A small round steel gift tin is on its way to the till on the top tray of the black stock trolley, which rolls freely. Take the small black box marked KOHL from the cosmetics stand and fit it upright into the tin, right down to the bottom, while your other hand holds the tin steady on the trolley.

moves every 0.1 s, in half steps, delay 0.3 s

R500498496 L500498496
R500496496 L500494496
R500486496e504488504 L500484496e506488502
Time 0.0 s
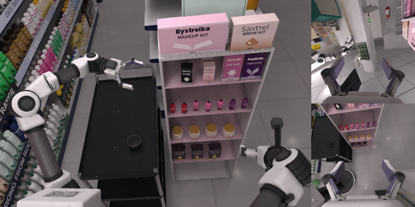C550 R564679345500576565600504496096e508642254 L466670427592507460540471587096e367658387

R500472496e504474504 L500472496e504472504
R500458496e504460504 L498458496e504458504
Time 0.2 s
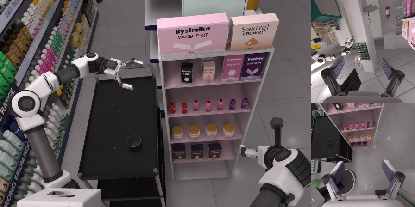C550 R564678345499576565600504496096e508642254 L466670427592507460540471587096e367658387

R498448496e502456506 L498448496e506454502
R498444496e502456506 L498442496e508452500
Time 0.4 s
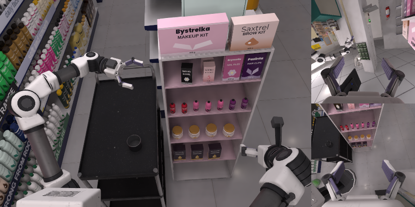C550 R564675345499576565600504496096e508639254 L466666427592507460540471587096e367655387

R500446496e502456506 L500446496e508452502
R502448496e504456506 L500448496e508452502
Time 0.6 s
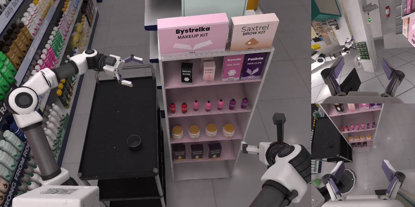C550 R564671345499576565600504496096e508635254 L466663427592507460540471587096e367651387

R500452498e504456506 L502450496e508454502
R500456498e504456504 L500454496e506456504
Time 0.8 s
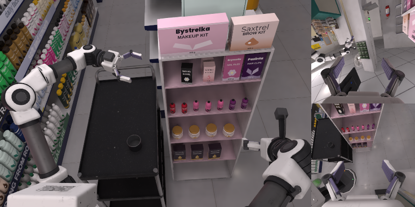C550 R564665345500576565600504496096e508630254 L466656427592507460540471587096e367646386

R498458496e504456504 L500456496e504456504
R500454496e504456504 L498456496e504456504
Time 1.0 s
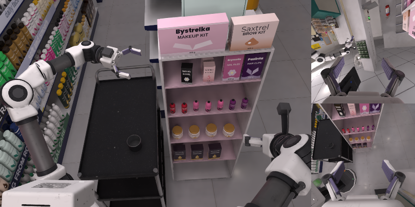C550 R564661345500576565600504496096e508626254 L466652427592507460540471587096e367641386

R500452496e504456504 L500452496e506454502
R500450496e504456506 L500450496e506454502
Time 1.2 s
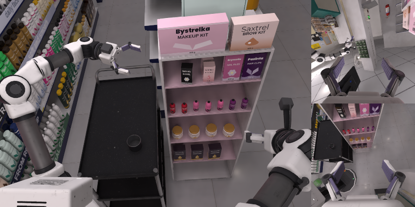C550 R564657345499576565600504496096e508621254 L466648427592507460540471587096e367637386

R500454496e504456504 L500454496e506454504
R500456496e504456504 L500454496e504456504
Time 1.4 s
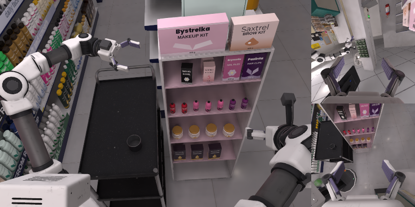C550 R564651345499576565600504496096e508617254 L466642427592507460540471587096e367633386

R500458496e504456504 L500456496e504456504
R498464496e504456504 L500462496e504458506
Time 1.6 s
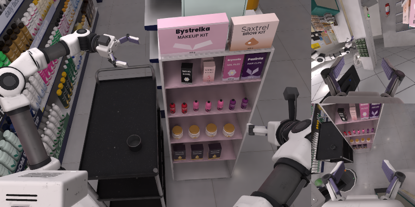C550 R564647345499576565600504496096e508612254 L466638427592507460540471587096e367628386

R498476496e504466504 L498476496e502470506
R500488496
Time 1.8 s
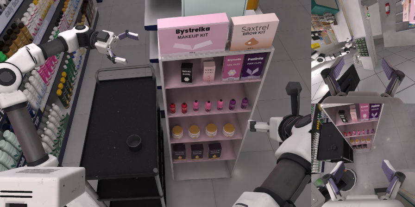C550 R564643345499576565600504496096e508608254 L466634427592507460540471587096e367624386

hold
hold
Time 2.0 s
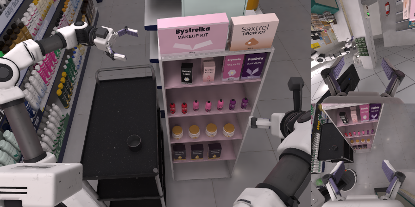C550 R564641345499576565600504496096e508604254 L466632427592507460540471587096e367620387

hold
hold
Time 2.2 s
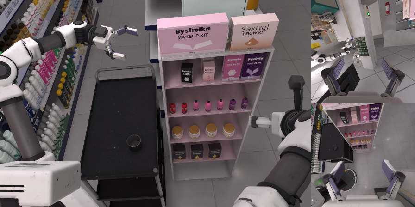C550 R564641345500576565600504496096e508604254 L466632427592507460540471587096e366620387

hold
L504506496502498502500
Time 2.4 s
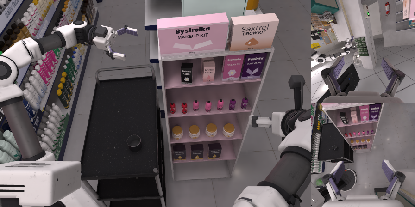C550 R565641345499576565600504496096e508604254 L466632427592507460540471587096e367620387

L514534503508496508500
L531580513517494517500
L543634522527492527500
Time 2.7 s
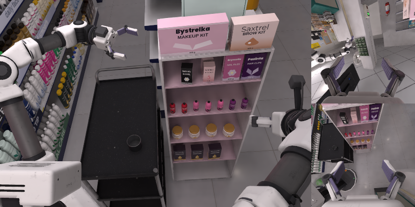C550 R564641345499576565600504496096e508604254 L466632427592507460540471587096e367620387

L547688528540490538500
L539734528554496547500
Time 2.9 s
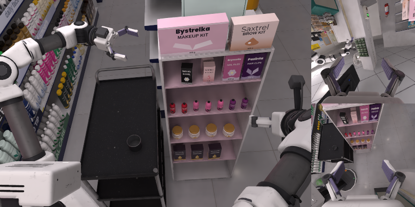C550 R564641345500576565600504496096e508604254 L468636428592511462539469587096e369620388

L521774521569506557500
L494796510579520562500
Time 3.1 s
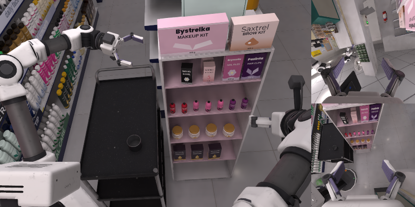C550 R564641345500576565600504496096e508604254 L474656431591528468541463583096e374621391

L464806498587538566500
L435800483591560568500
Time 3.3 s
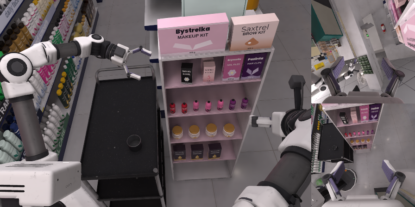C550 R565641345500576565600504496096e508604254 L476675434586544473546456577096e381623395

L416782470591582564500
L412748454583598556500
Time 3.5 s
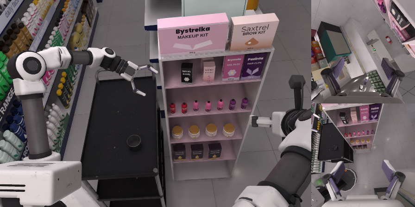C550 R565641345500576565600504496096e508604254 L474713435569571484567448554096e390627400

L415718436574612548500
L426684420564618537500
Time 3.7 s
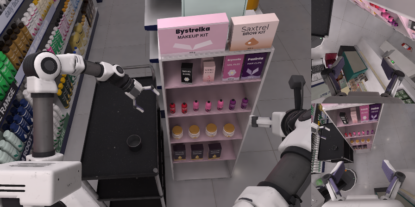C550 R564641345500576565600504496096e508604254 L469735433553584490582451528096e400633404

L441654403551620524500
L457626390541614514500
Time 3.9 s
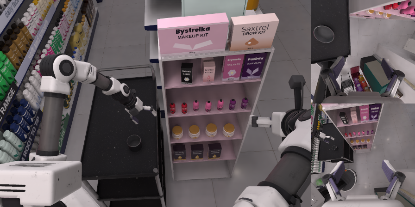C550 R565641345500576565600504496096e508604254 L458763427532595501592469474096e410641408

L466596386530604505500
L475568391520590497500
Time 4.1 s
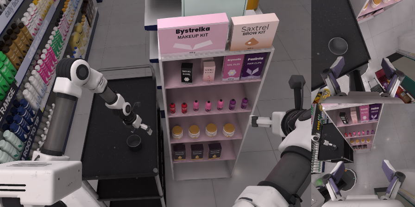C550 R564641345500576565600504496096e508604254 L452779419525596507575485435096e419651411

L481548401512574491500
L486532417506558490500
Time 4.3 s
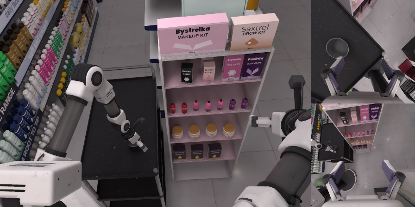C550 R565641345500576565600504496096e508604254 L449790408526596508546495412096e428660412

L489518438504538492500
L494508464502520494500
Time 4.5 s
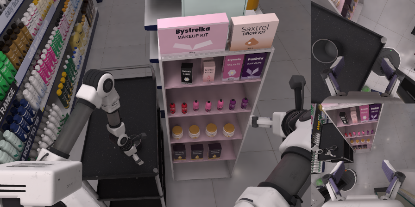C550 R565641345499576565600504496096e508604254 L447795398530595505521499402096e432667412

hold
hold
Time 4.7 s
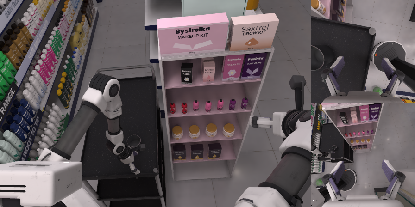C550 R565641345499576565600504496096e508604254 L446797392532595503508500400096e434672412

L498498500
hold
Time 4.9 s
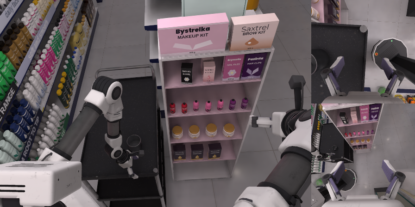C550 R565641345499576565600504496096e508604254 L446798389534594501503501400096e435673412

hold
hold
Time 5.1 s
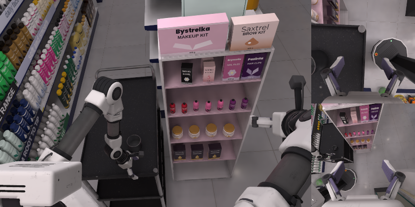C550 R565641345499576565600504496096e508604254 L446798389534594501503500400096e435673412

L498498498
hold
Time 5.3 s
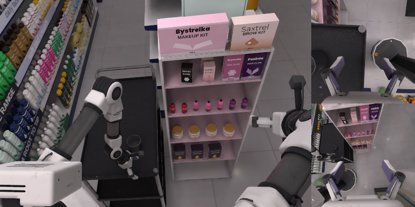C550 R565641345499576565600504496096e508604254 L446798389534594501503500400096e435673413

L498496498
hold
L498498498
hold
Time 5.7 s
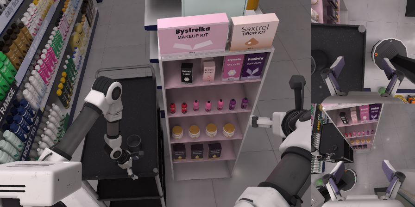C550 R565641345499576565600504496096e508604254 L446798389534594501503500400096e434673413

L498500498500500500481
L502506496
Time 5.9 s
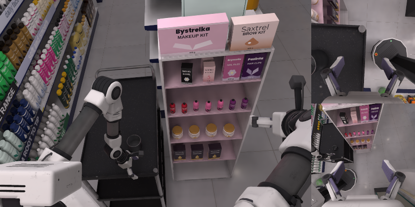C550 R565641345499576565600504496096e508604254 L446798389534594501503500400096e434673413

L506518496500500500460
L512534493500500500460
L516546493500500500475
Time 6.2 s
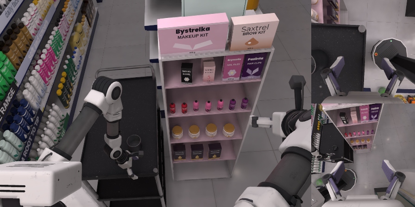C550 R565641345499576565600504496096e508604254 L446798389534594501503500400091e435673412

R498500498 L514550493
L510546494
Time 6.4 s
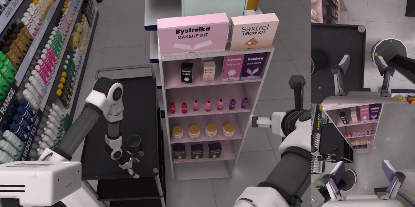C550 R564641345499576565600504496096e508604254 L446800389534594501503500400050e438676411

L504536496
L500526498
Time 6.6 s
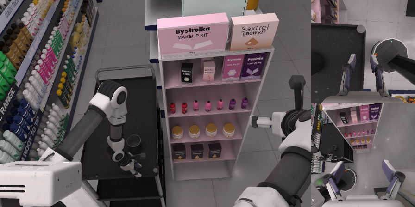C550 R565641345499576565600504496096e508604254 L449806388534594501503500400036e442681410

L498514498
L498506498
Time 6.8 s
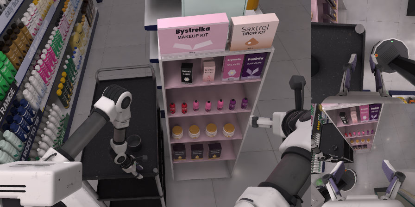C550 R565641345499576565600504496096e508604254 L449810388534594501503500400036e444686409

hold
L498500500500500500464
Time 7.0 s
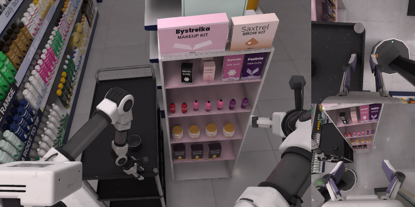C550 R565641345499576565600504496096e508604254 L449812388534594501503500400036e444687409

hold
L498498498
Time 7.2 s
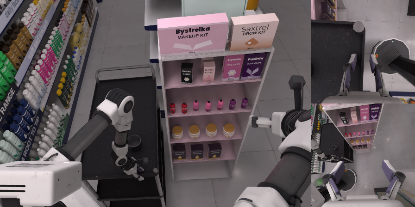C550 R564641345499576565600504496096e508604254 L449813388534594501503500400036e444688409

hold
hold
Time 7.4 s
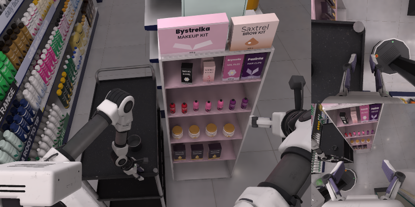C550 R565641345499576565600504496096e508604254 L449813388534594501503500400030e444688409

L498498498500500500500
hold
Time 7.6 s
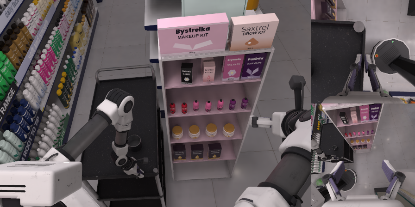C550 R565641345499576565600504496096e508604254 L449813388534594501503500400006e444688409

L502498498
L506498498500498500500
L512498499
L522498501500496500500
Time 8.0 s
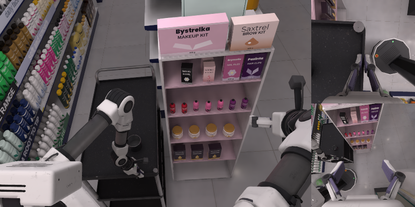C550 R565641345499576565600504496096e508604254 L449813388534594501503500400006e444688409

L532498500500494500500
L538498500500492500500
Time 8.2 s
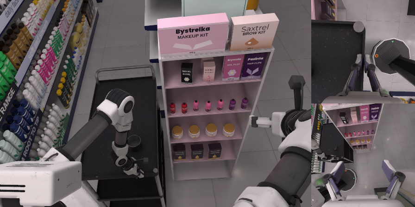C550 R564641345499576565600504496096e508604254 L450813388534594501503500400006e445688408

L540498498500492498500
L536498496500494498500
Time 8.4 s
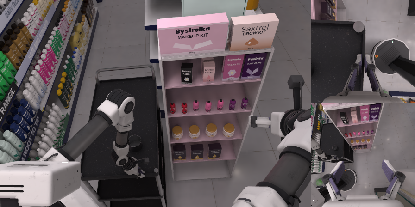C550 R564641345500576565600504496096e508604254 L451813388534594501504500400006e448687406

L528498495498494498500
L520498495498496498500
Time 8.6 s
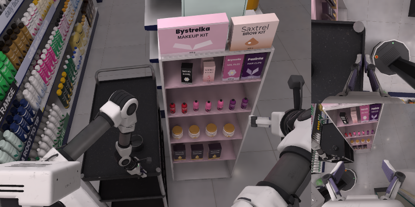C550 R564641345500576565600504496096e508604254 L455813388533594502506500400006e452686403

L514498495
L510498496500498498500
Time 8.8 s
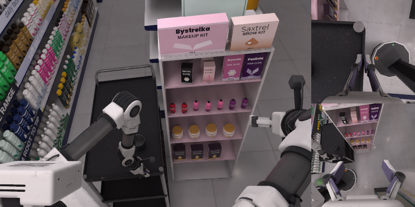C550 R565641345499576565600504496096e508604254 L459813389533594503509500400006e454685400

L506498494
hold
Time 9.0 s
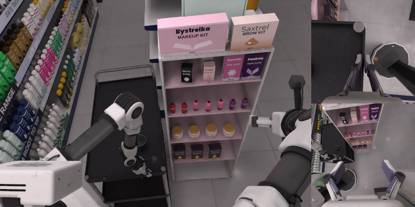C550 R564641345500576565600504496096e508604254 L461813389533594504509500400006e456685399

hold
hold
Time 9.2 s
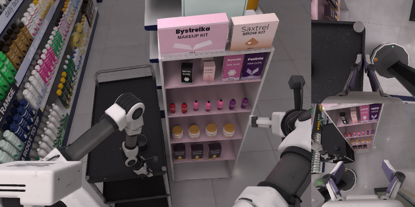C550 R564641345499576565600504496096e508604254 L462813389533594504510501401006e456685398

L498498498500500500500
hold
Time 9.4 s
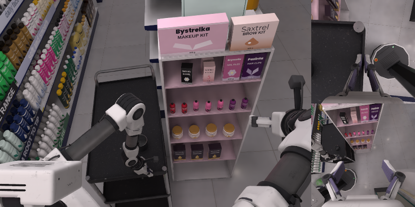C550 R564641345499576565600504496096e508604254 L462813389534594504510501401006e456685398

hold
hold
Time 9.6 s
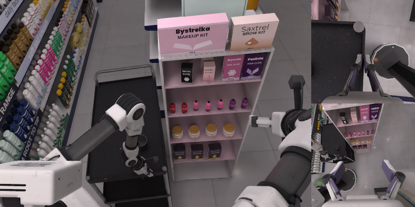C550 R564641345499576565600504496096e508604254 L462813389534594504510501401006e456685398

hold
hold
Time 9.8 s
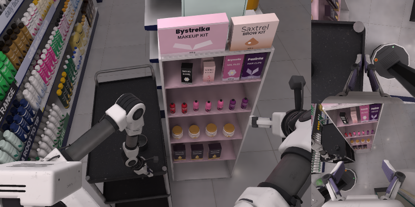C550 R565641345499576565600504496096e508604254 L462813389533594504510501401006e456685398

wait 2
L498498500500500500520
hold
